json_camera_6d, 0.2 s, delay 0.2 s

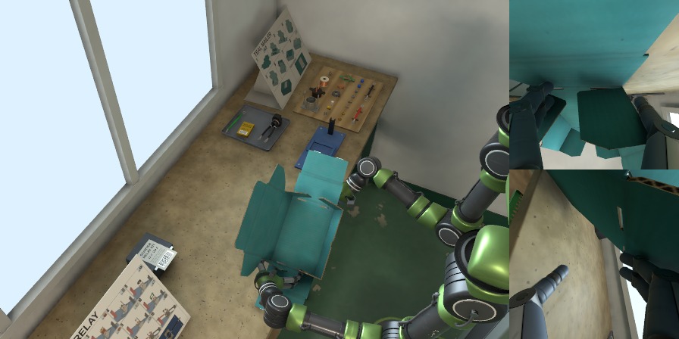R 210 122 1706, -93 36 -8, -23 -73 -64, 74, tips 0 -46 146, 12 45 147, -12 45 147. L 88 326 1595, 37 -22 90, -86 -45 24, 118, tips 0 69 146, 12 -66 147, -12 -67 147. Base. Camera 2243, 0 -67 -75
{"right": {"position": [0.210, 0.122, 1.706], "rotation": [0.287, 0.582, -0.761, -0.225, -0.731, -0.644], "gripper": 0.074, "thumb": [0.000, -0.046, 0.146], "index": [0.012, 0.045, 0.147], "middle": [-0.012, 0.045, 0.147]}, "left": {"position": [0.088, 0.326, 1.595], "rotation": [-0.347, 0.867, 0.359, -0.861, -0.446, 0.244], "gripper": 0.118, "thumb": [0.000, 0.069, 0.146], "index": [0.012, -0.066, 0.147], "middle": [-0.012, -0.067, 0.147]}, "base": [0.000, 0.000, 0.000]}

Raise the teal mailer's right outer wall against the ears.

{"right": {"position": [0.199, 0.130, 1.698], "rotation": [0.506, 0.680, -0.531, -0.193, -0.511, -0.838], "gripper": 0.074, "thumb": [0.000, -0.046, 0.146], "index": [0.012, 0.046, 0.147], "middle": [-0.012, 0.045, 0.147]}, "left": {"position": [0.088, 0.326, 1.595], "rotation": [-0.350, 0.865, 0.359, -0.860, -0.449, 0.241], "gripper": 0.126, "thumb": [0.000, 0.072, 0.145], "index": [0.012, -0.072, 0.145], "middle": [-0.012, -0.072, 0.146]}, "base": [0.000, 0.000, 0.000]}
